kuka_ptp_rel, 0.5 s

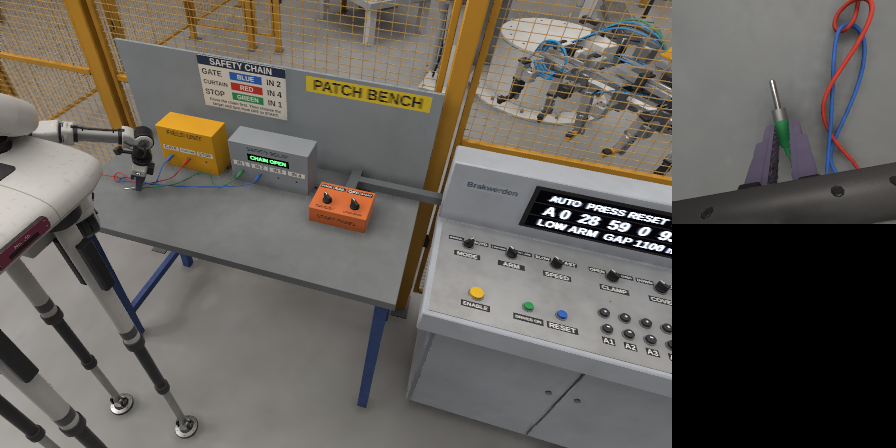R joints -67 110 97 122 -99 -93 -167, 615 111 937, -14 29 -95, 91 41 -1, 13. Torso joints 642. Base. Camera -384 -934 1994, 69 18 -70, 29 -96 4

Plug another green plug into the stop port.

PTP_REL {A1 2.13, A2 3.44, A3 -8.18, A4 -0.10, A5 -1.74, A6 -3.17, A7 17.18}
GRIP(0.3)
